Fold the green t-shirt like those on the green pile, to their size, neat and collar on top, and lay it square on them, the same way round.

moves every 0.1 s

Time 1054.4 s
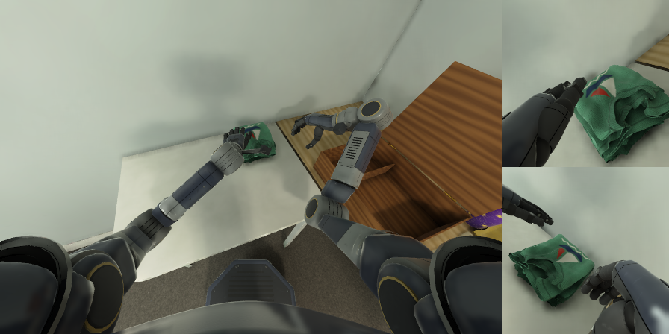C554 R549609363471596503440479577060t514509624i521584625m504584625r488584622l472587609e553611290 L494622359512596527510525404029t556396574i527356597m505347602r482356598l461378585e429615282 E500554

L506510523507494504500
L507511523507493504500e509493513
L507511523507493503500e510492514
L506511523507493503500t498499500
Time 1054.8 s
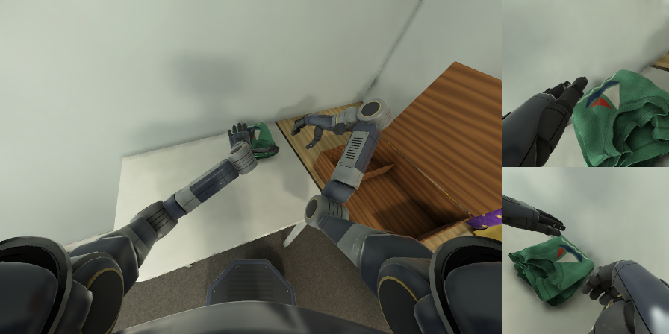C554 R549609363471596503440479577060t514509624i521584625m504584625r488584622l472587609e553611290 L496627370504593537518536408030t557397574i527356597m505347602r482356598l461378585e433612287 E500554

L506511523507493504500
L506510522507494504500
L505509521506494503500t500500501
L505509519506495503500t501501500
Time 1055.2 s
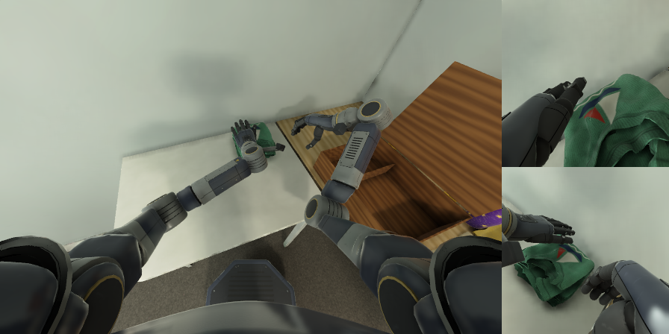C555 R549609363471596503440479577060t514509624i521584625m504584625r488584622l472587609e553611290 L499632380495589545524545414029t556396574i527356597m505347602r482356598l461378585e440609292 E500554

L505508517506495503500
L504507514504496502500t499499500
L503505512503497502500
L501502506502498501500t499500500
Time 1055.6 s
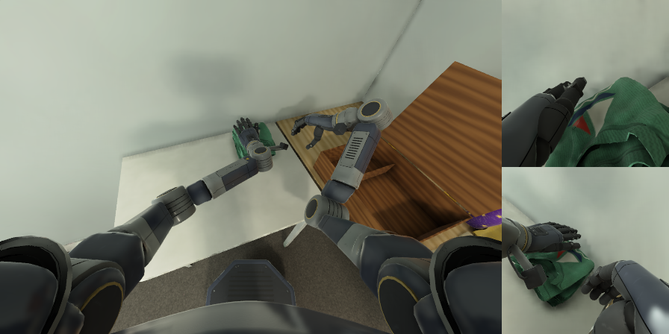C555 R549609363471596503440479577060t514509624i521584625m504584625r488584622l472587609e552611290 L500635387489586550527551418029t556396574i527356597m505347602r482356598l461378585e446606296 E500554

hold
hold
hold
L499500499
Lt500499500
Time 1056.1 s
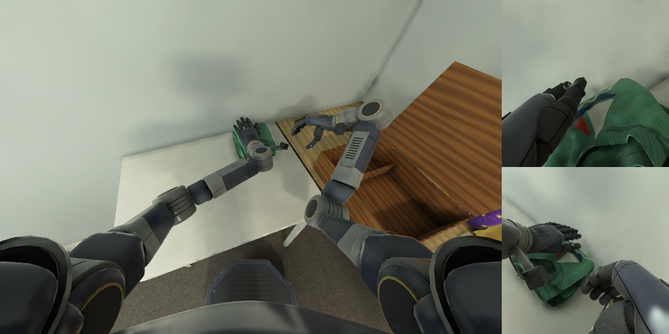C554 R549609363471596503440479577060t514509624i521584625m504584625r488584622l472587609e553611290 L500635387489586550527551419030t556397574i527356597m505347602r482356598l461378585e447606296 E500554

hold
L499500499
hold
hold
hold
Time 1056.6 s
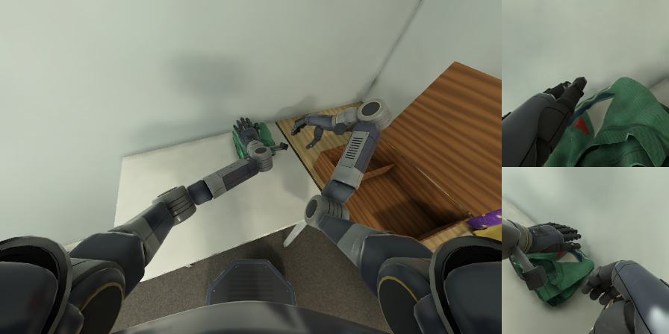C555 R549609363471596503440479577060t514509624i521584625m504584625r488584622l472587609e553611290 L500635387489586550527551419029t556396574i527356597m505347602r482356598l461378585e447606296 E500554

L499502499
L499505500
L499507500
L500508499
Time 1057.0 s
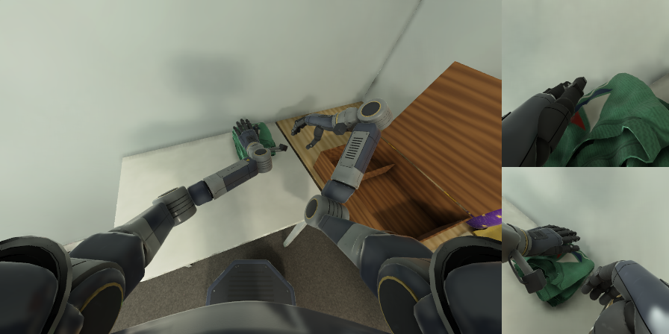C555 R549609363471596503440479577060t514509624i521584625m504584625r488584622l472587609e553611290 L500638387489586550527551419029t556396574i527356597m505347602r482356598l461378585e447607296 E500554

L500509499
L499510499
L499510499
L499510500499500500500
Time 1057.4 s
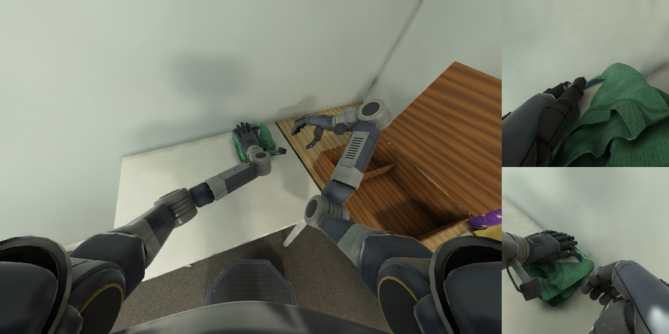C555 R549609363471596503440479577060t514509624i521584625m504584625r488584622l472587609e553611290 L500643387489586550527551419029t556396574i527356597m505347602r482356598l461378585e448607295 E500554

L499509500e501498503
L499508500
L499507499
L500505499500500499500
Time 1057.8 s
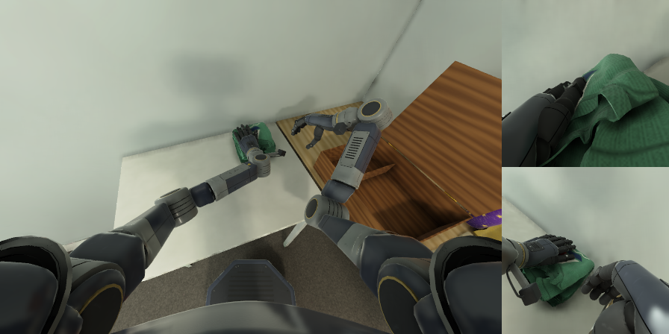C555 R549609363471596503440479577060t514509624i521584625m504584625r488584622l472587609e553611290 L500646388489586550528551418029t556396574i527356597m505347602r482355598l461378585e448607295 E500554

L499503499
hold
Lt499500501
hold
L499499499
L499495499t501501500r501500500
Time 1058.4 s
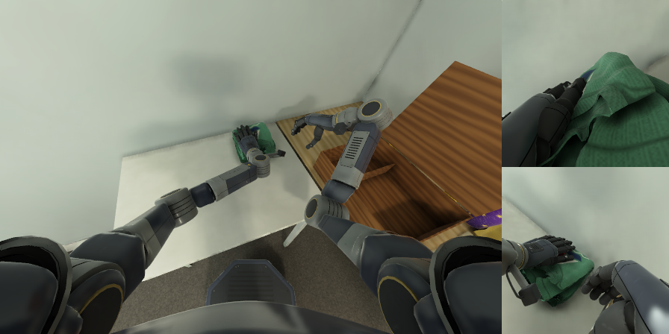C554 R549609363471596503440479577060t514509624i521584625m504584625r488584622l472587609e553611290 L500647388489586550528550418029t556396575i527356597m505347602r482355598l461377585e448607295 E500554

L499491499
L499487499t500501500
L500484499t500499500
L500484499r499500500
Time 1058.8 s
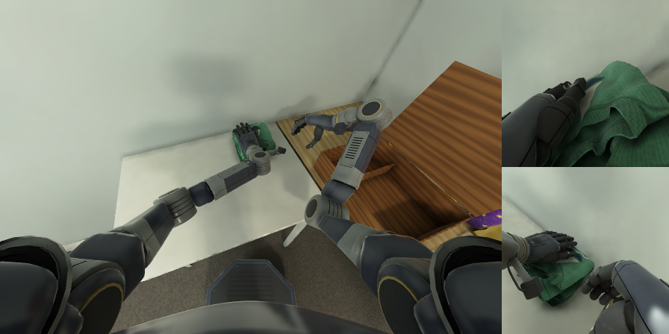C555 R549609363471596503440479577060t514509624i521584625m504584625r488584622l472587609e553611290 L500643388489586549528550418030t556397575i527356597m505347602r483355598l461377585e447607296 E500554

L500484499
L499486500
L499488498
L497490492499501499500
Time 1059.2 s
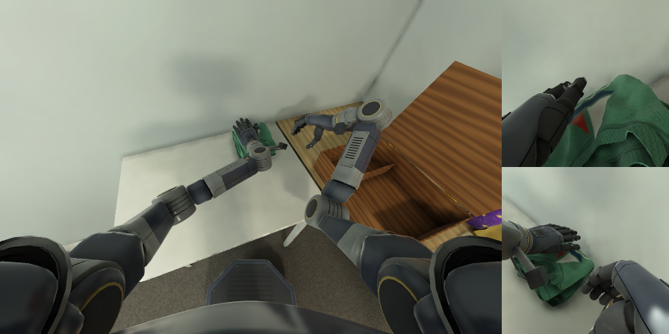C555 R549609363471596503440479577060t514509624i521584625m504584625r488584622l472587609e553611290 L500636387489586549528550418029t556396574i527356597m505347602r482355598l461377585e446606296 E500554

L495491485498503499500
L494490480497504498500e484506492
L493489478497504498500
L493488476496505498500
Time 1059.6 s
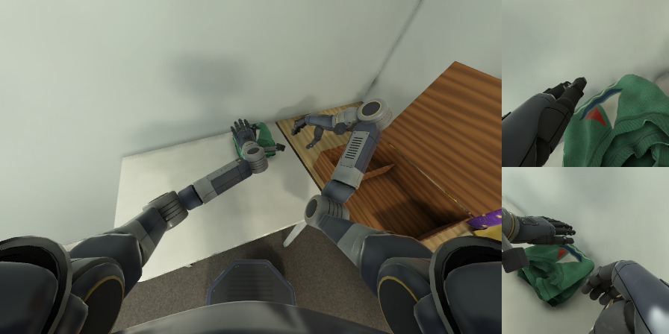C555 R549609363471596503440479577060t514509624i521584625m504584625r488584622l472587609e553611290 L498632381493588547525547415029t556396574i527356597m505347602r482355598l461377585e440609292 E500554

L493487473496505497500
L492486471496505497500
L491485470496506497500
L491485469495506497500e486507484
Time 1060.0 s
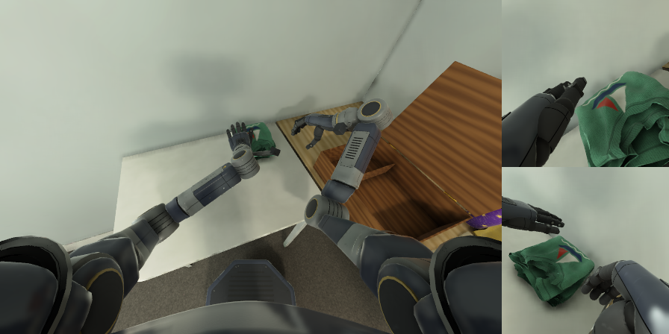C554 R549609363471596503440479577060t514509624i521584625m504584625r488584622l472587609e553611290 L495626369501591542520541411029t556396574i527356597m505347602r482355598l461377585e433614284 E500554

L491485469495506497500e487506486
L491485469495506497500e489506484
L491484469495506497500e492506484
L491484469495506497500e493506485
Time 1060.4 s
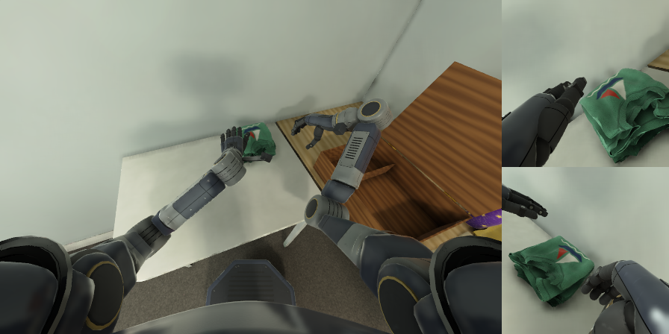C554 R549609363471596503440479577060t514509624i521584625m504584625r488584622l472587609e553611290 L491619353510594534512533406029t556396574i527356597m505347602r482355598l461377585e428618277 E500554

L491486470496506497500e494505487
L492486472496505498500e495504488
L492487473495505498500e497503490
L493488475496505498500e496502492
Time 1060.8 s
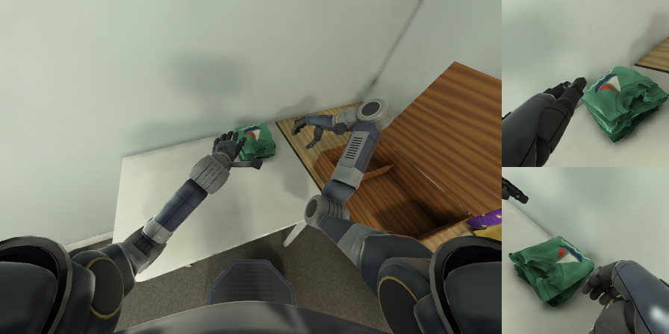C554 R549609363471596503440479577060t514509624i521584625m504584625r488584622l472587609e553611290 L487613341516595527505526404029t556396574i527356597m505347602r482355598l461377585e426620271 E500554

L494489477497504498500
L494490480497504498500
L495492483497503498500
L497496490498502499500
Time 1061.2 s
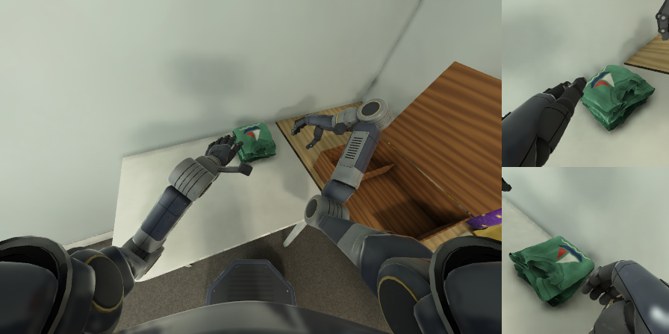C554 R549609363471596503440479577060t514509624i521584625m504584625r488584622l472587609e553611290 L485609332521595521500522402029t556396574i527356597m505347602r482355598l461377585e425621267 E500554

hold
hold
hold
R496504496501502500500 L500499499
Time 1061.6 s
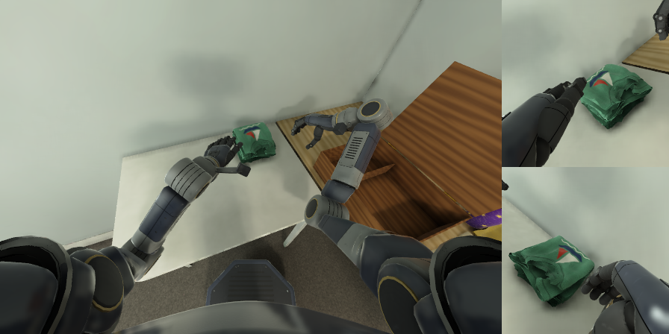C554 R549609363471596503440479577060t514509624i521584625m504584625r488584622l472587609e553611290 L484608331521596520499521402029t556396574i527356597m505347602r482355598l461377585e425621267 E500554

R492510493502504499500
R488514492502505499500
R486515491502505499500
R485517490502506499500
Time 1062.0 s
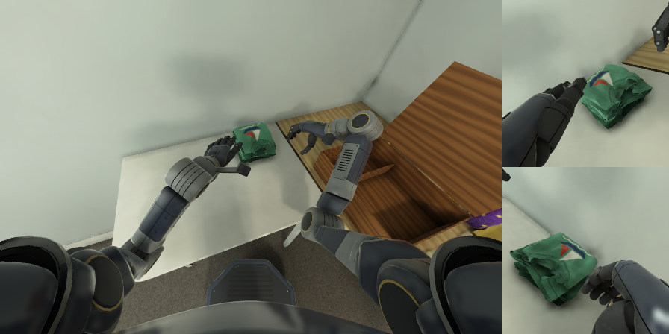C554 R545615361473596508445478581060t514509624i521584625m504584625r488584622l472587609e549617282 L484608331521596520499521402029t556396574i527356597m505347602r482355598l461377585e425621268 E500554

R484519489502507499500
R484520489503507499500
R483520489503507499500
R483520489503507499500
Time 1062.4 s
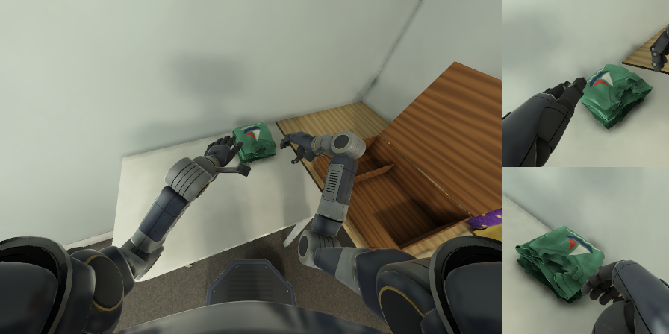C554 R537624357476596514454476585060t514509624i521584625m504584625r488584622l472587609e546624267 L484608331521596520499521402029t556396574i527356597m505347602r482355598l461377585e425621268 E500554

R484520489502507499500
R485518489502507499500
R486516490502506499500
R488514492502505499500
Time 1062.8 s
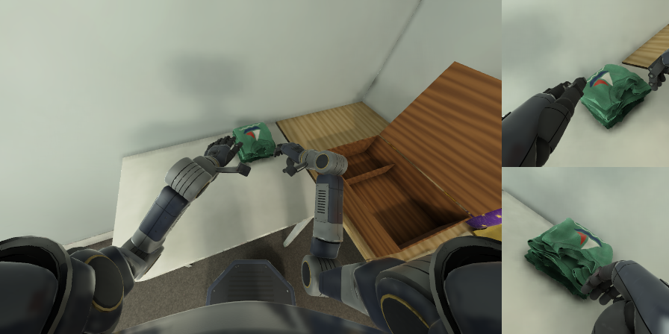C554 R531632353479596520463474589060t514509624i521584625m504584625r488584622l472587609e547627253 L484608331521596520499521402029t556396574i527356597m505347602r482355598l461377585e425621268 E500554

R491511494502504499500
R494508497
R496505502
R497504504
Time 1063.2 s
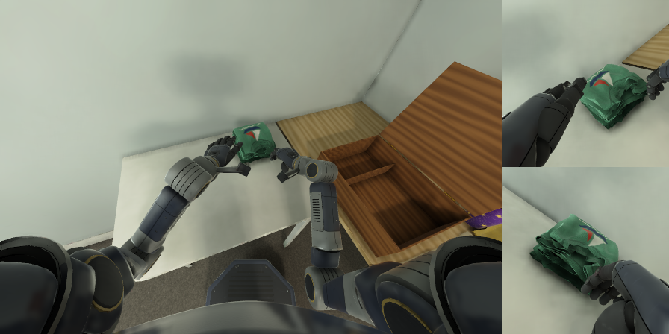C554 R528636352481596522466473590060t514509624i521584625m504584625r488584622l472587609e548628249 L484608331521596520499521402029t556396574i527356597m505347602r482355598l461377585e425621268 E500554

R498503505
R498503504
R498502503
R498500503
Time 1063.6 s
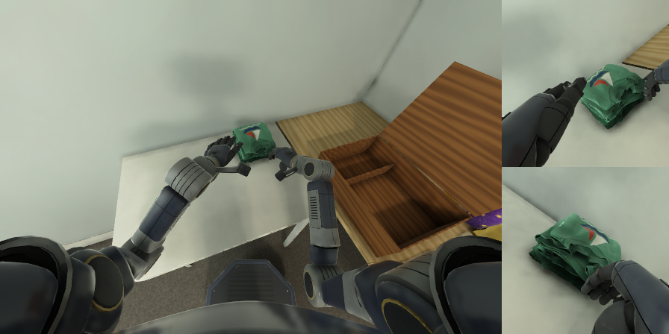C554 R527638354481596522466473590060t514509624i521584625m504584625r488584622l472587609e548628250 L484608331521596520499521402029t556396574i527356597m505347602r482355598l461377585e425621268 E500554

R499499503
R499498503
R499497503
R499497503
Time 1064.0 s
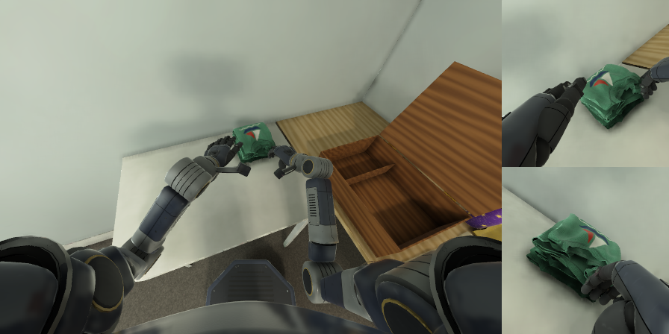C554 R526637356481596522466473590060t514509624i521584625m504584625r488584622l472587609e547627252 L484608331521596520499521402029t556396574i527356597m505347602r482355598l461377585e425621268 E500554

R499498503
R499498503
R499498502
hold
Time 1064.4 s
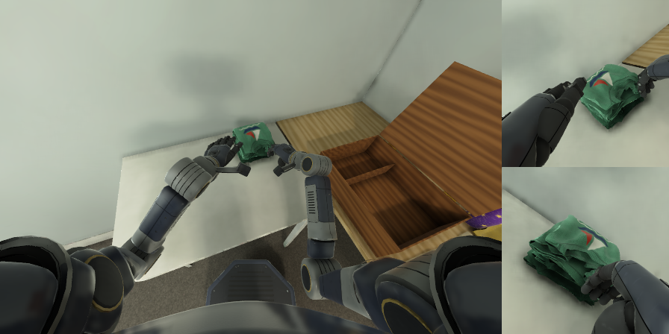C554 R526636358481596522466473590060t514509624i521584625m504584625r488584622l472587609e546627254 L484608331521596520499521402029t556396574i527356597m505347602r482355598l461377585e425621268 E500554

R500499500
hold
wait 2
R500499500
R500498501
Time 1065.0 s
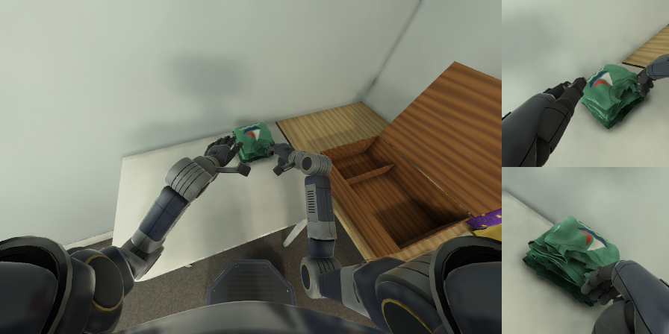C554 R525636358481596522466473590060t514509624i521584625m504584625r488584622l472587609e546627254 L484608331521596520499521402029t556396574i527356597m505347602r482355598l461377585e425621268 E500554

R500498502
R500499502
R500499502
R500498502
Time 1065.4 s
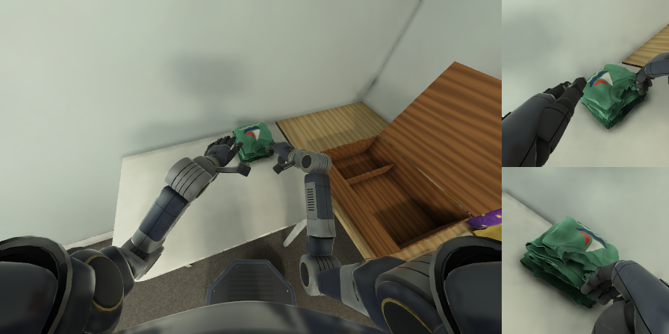C554 R525636359481596522466473590060t514509624i521584625m504584625r488584622l472587609e546627256 L484608331521596520499521402029t556396574i527356597m505347602r482355598l461377585e425621268 E500554

hold
hold
hold
R501499496
R502499493
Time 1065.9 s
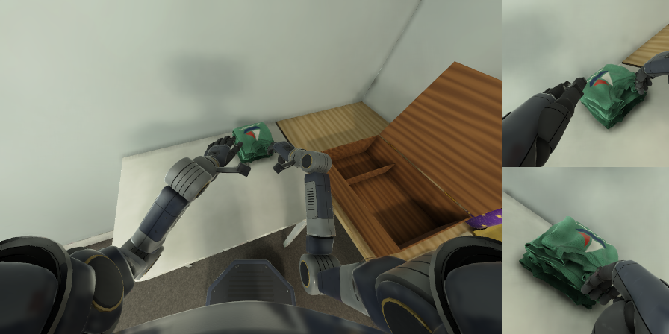C554 R526636359481596522466473590060t514509624i521584625m504584625r488584622l472587609e546627256 L484608331521596520499521402029t556396574i527356597m505347602r482355598l461377585e425621268 E500554

R503499490
R504500489
R504500489
R504500489
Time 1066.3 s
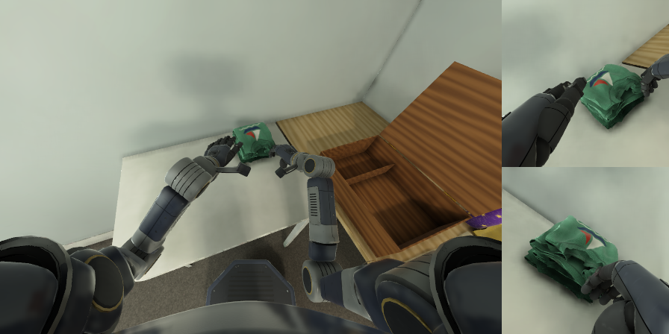C554 R527635356481596522466472590060t514509624i521584625m504584625r488584622l472587609e547627252 L484608331521596520499521402029t556396574i527356597m505347602r482355598l461377585e425621268 E500554

R503499490
R503499492t501497500i500502500m500502500r500503500l500502500
R505496495500499501500
R508492499500498501500t500496500i500504500m500504500r500504500l500503500
